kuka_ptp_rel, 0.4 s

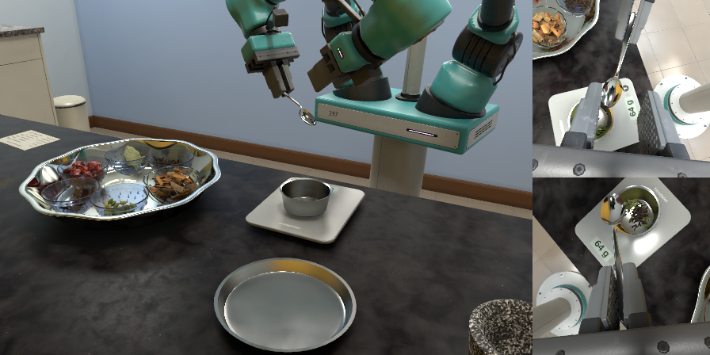R joints -22 42 93 18 32 -66, 647 27 220, 16 56 -81, 95 -31 -3, 8. L joints -2 42 75 34 73 -109, 671 143 261, -13 -78 -61, -99 17 0, 37. Camera 1319 566 419, -69 -60 -41, -65 76 0

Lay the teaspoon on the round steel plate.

R: PTP_REL {A1 5.12, A2 1.65, A3 -2.52, A4 17.67, A5 4.23, A6 -24.75}
R: GRIP(0.4)
L: PTP_REL {A1 -1.90, A2 1.65, A3 1.74, A4 2.53, A5 -2.83, A6 -1.62}
